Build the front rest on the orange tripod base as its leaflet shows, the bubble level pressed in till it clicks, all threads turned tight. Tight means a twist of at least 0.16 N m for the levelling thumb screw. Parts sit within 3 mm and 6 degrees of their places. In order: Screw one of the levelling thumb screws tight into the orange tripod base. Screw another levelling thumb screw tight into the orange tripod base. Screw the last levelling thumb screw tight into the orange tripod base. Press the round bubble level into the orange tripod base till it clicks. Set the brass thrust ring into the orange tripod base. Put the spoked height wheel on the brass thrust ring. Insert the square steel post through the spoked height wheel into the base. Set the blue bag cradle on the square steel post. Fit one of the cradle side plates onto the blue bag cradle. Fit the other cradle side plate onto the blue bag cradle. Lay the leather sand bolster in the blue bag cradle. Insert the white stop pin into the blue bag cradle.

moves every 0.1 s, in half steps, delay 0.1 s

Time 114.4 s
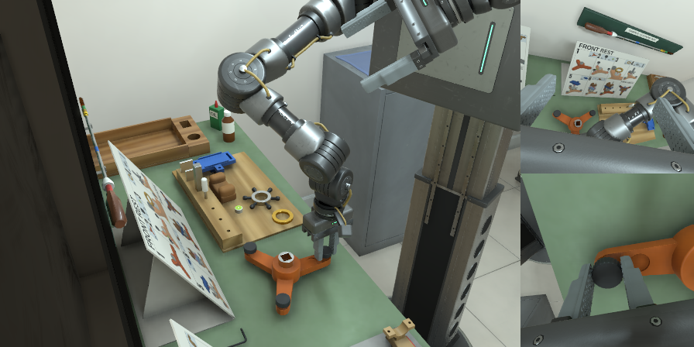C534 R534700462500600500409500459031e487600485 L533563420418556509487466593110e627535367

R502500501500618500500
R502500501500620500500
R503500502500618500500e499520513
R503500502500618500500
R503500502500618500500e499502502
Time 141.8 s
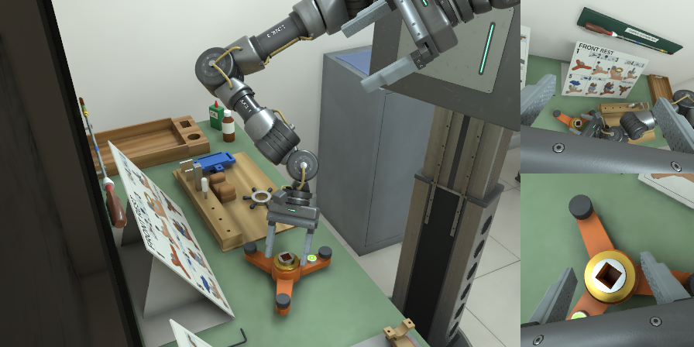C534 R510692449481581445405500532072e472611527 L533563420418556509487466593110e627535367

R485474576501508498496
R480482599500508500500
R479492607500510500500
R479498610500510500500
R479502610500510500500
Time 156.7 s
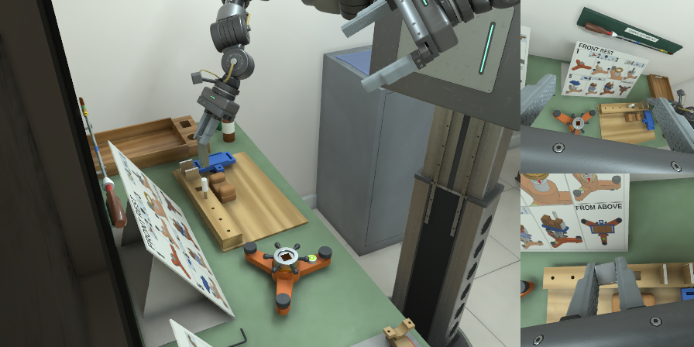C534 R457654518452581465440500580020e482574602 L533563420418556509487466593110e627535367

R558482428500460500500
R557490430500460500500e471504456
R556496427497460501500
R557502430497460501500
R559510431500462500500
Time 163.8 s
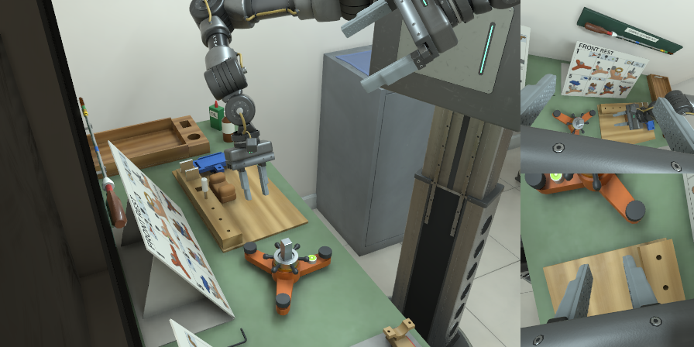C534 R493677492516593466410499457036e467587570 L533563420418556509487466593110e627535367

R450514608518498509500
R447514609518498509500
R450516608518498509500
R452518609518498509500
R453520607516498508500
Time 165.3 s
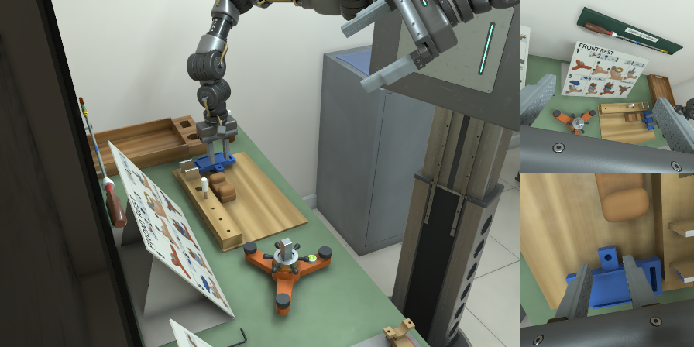C534 R464693557500600500412500453036e479580598 L532563420418556509487466593110e627535367

hold
hold
R500508500
R500518500
R500534500
R501544498
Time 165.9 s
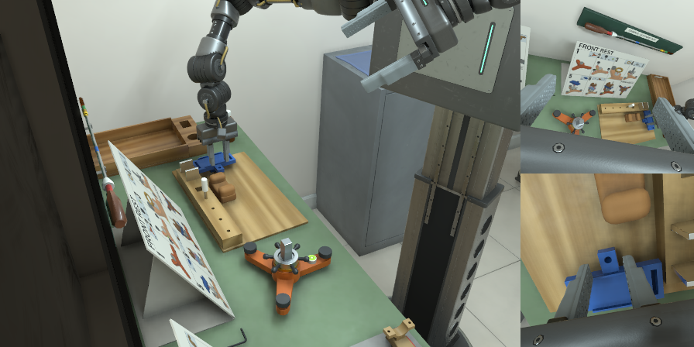C534 R464695557500600500412500453036e479580597 L533563420418556509487466593110e627535367

R501540498
R500528500e490510482
R500512500
hold
hold
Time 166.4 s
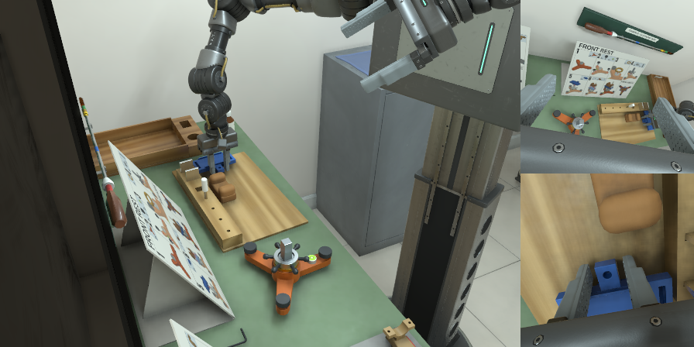C534 R464703557500600500412500453036e477584593 L532563420418556509487466593110e627535367

R500500500500500500475
hold
hold
hold
hold
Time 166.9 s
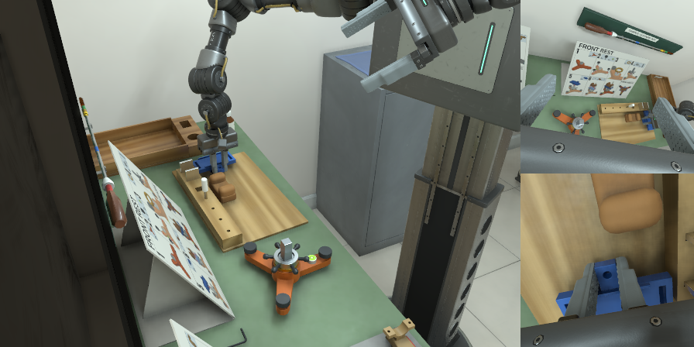C534 R464703557500600500412500453022e477584593 L532563420418556509487466593110e627535367

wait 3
R501486498
R503470495500502500500
R506444480500510500500
R513426461500518500500
R522422436502526501500
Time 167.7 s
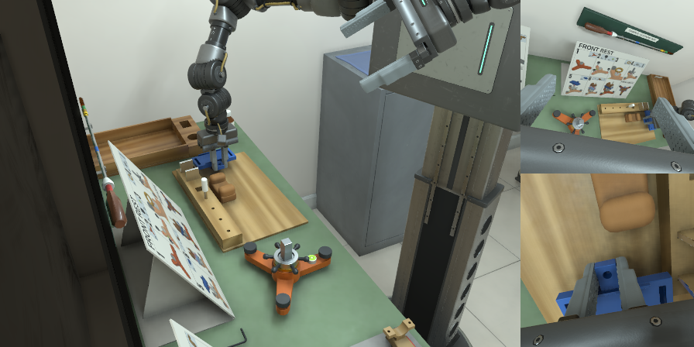C534 R464697555500600499411500455022e478582595 L532563420418556509487466593110e627535367

R527432420502532501500
R530446408500536500500
R531456406500538500500
R533464407501540498500
R532470409500540500500
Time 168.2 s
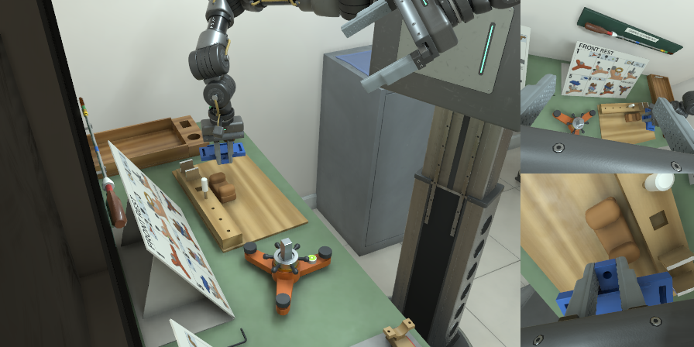C534 R471681535500600499402500483022e473580588 L532563420418556509487466593110e627535367

R533474407500540500500e467504407
R533476407502540501500
R530478408502540501500
R530482408500538500500e479496396
R532484409501538498500e482490394
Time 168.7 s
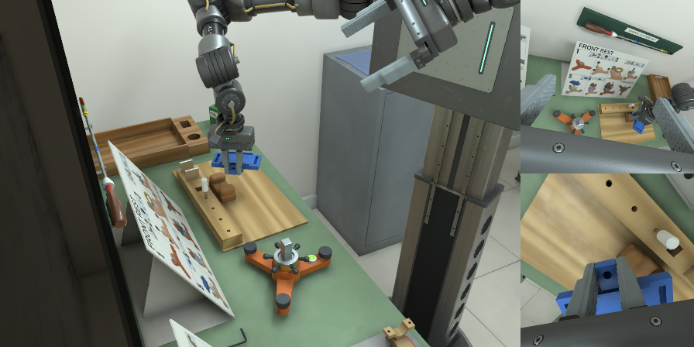C534 R479675511499600500402500518022e465582565 L533563420418556509487466593110e627534367

R533484407501540498500e488480385
R534486410502540501500e494478387
R532488409502540501500e502484390
R532490409500538500500e510486392
R532490409500538500500e515482395
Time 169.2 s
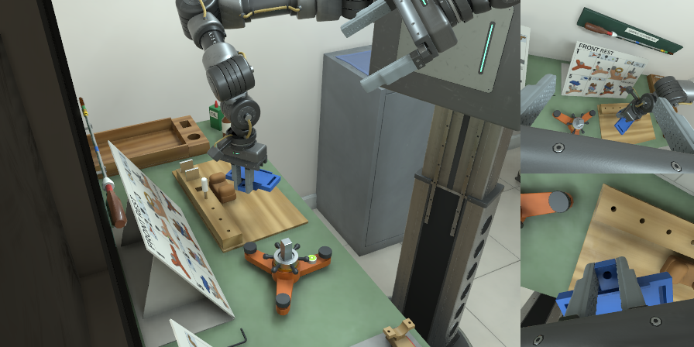C534 R486672490500600500412500548022e462578537 L532563420418556509487466593110e627535367

R531490411500540500500e519486403
R531494411501540498500e525494405
R531496411500538500500
R531498411500538500500
R531500415500536500500
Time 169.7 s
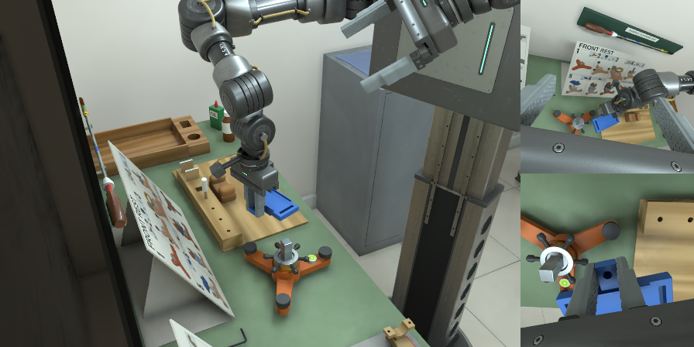C534 R493671466500600500434500575022e467576512 L532563420418556509487466593110e627535367

R528504423500534500500
R521508445500524500500
R513508465500514500500
R507504485500506500500
R502500497
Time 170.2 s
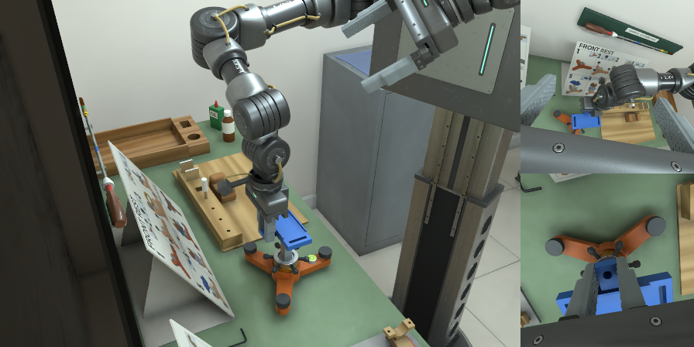C534 R500673447499600501458499591022e475580496 L533563420418556509487466593110e627535367

R501498503499500497500
hold
hold
hold
R500500500
R500504500500502500500
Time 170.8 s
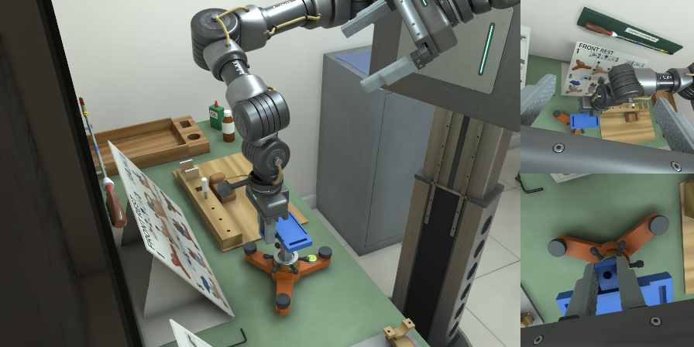C534 R500673447500600500459500591022e475580496 L532563420418556509487466593110e627535367

R500508500
R500510500
R500510500
R500510500
R502508501
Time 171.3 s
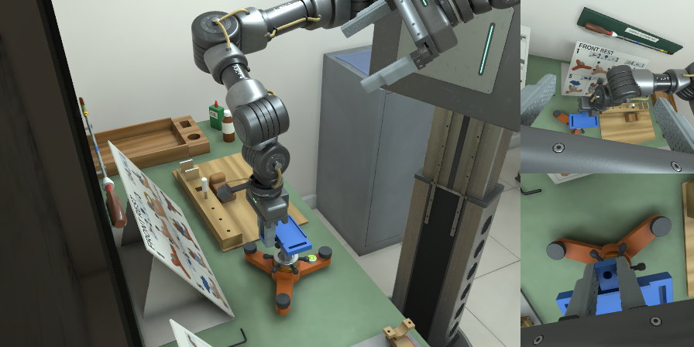C534 R499675446500600500460500591022e475582496 L532563420418556509487466593110e627535367

R502508501
R502508501
R500508500
R500508500
R502510501501500498500
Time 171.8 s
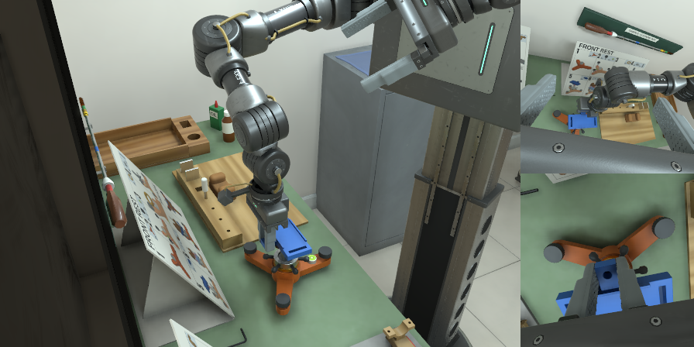C534 R500678446500600500460500591022e475584495 L533563420418556509487466593110e627535367

R502508501
hold
hold
R500502500500500500514
hold
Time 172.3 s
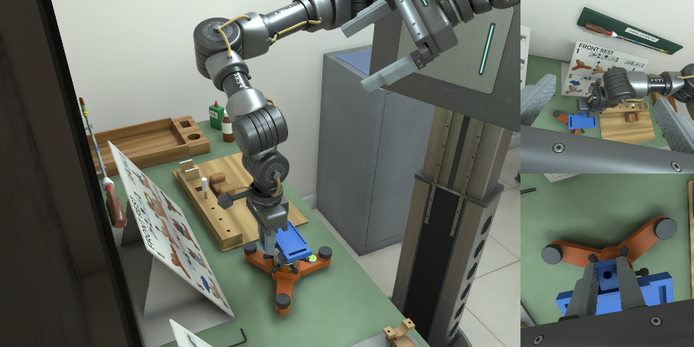C534 R500680446500600500460500591022e476585495 L533563420418556509487466593110e627535367

R500500500
hold
hold
hold
R501498503
R501486503
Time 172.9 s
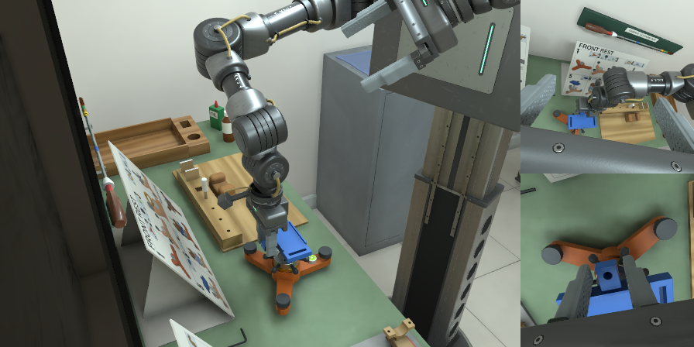C534 R500680446500600501460500591036e476585495 L533563420418556509487466593110e627535367

R498474503499500502500
R487464520498500503500
R473462547496500507500
R456470572495498511500e463456562
R447484590494498513486e463454573
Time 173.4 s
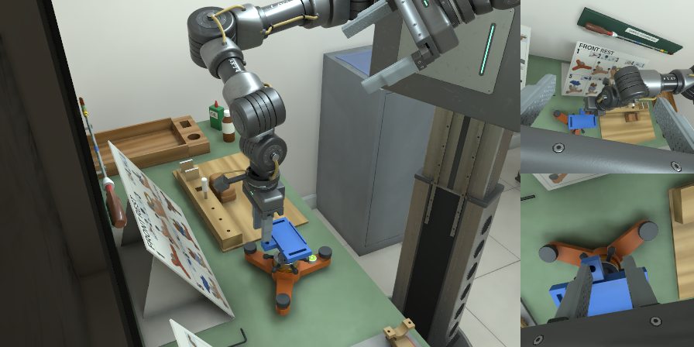C534 R496672452496600498460500591036e472580500 L533563419418556509487466593110e627535367

R443494597493498515500
R445496598493498515500
R445500598493498515500
R444500595493500515500
R443502597493500515500
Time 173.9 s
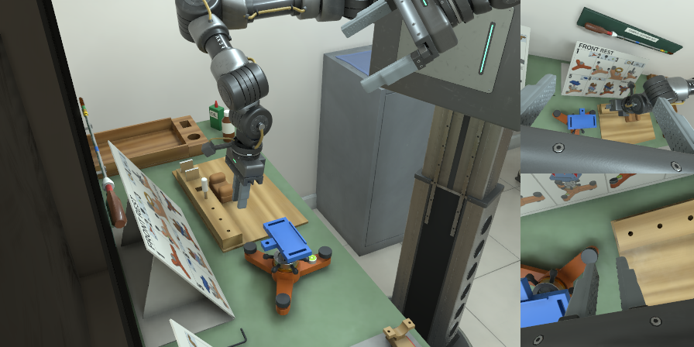C534 R482671477484598492458500591022e464574524 L533563420418556509487466593110e627535367

R443504597493498515500e489498621
R442504598493498515500
R444504595493498515500
R446506596493498515500
R446510596493498515500
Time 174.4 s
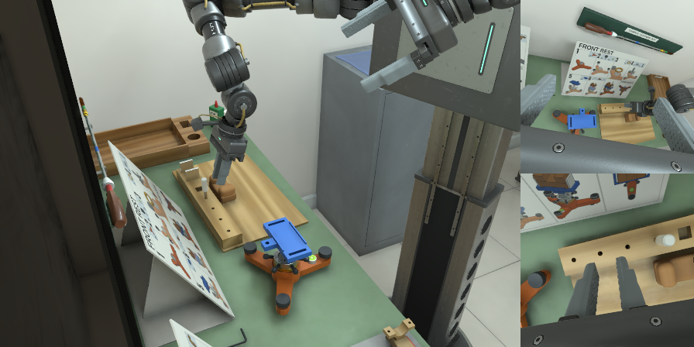C534 R468672502471595486456500590022e462575556 L533563420418556509487466593110e627535367

R445512598493500515500
R444512595493500515500
R444516595493498515500
R445518593493498515500
R451524585493498515500
